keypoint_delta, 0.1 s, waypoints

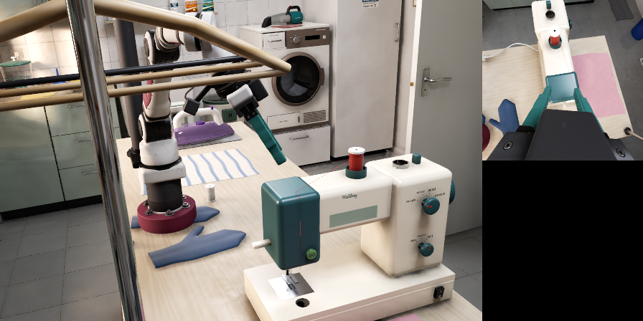R 47 276 756, 48 88 3, 6 0 -100, 46. Camera 1527, -2 36 93, 100 6 0

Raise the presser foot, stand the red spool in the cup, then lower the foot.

R441570459486500520510500524
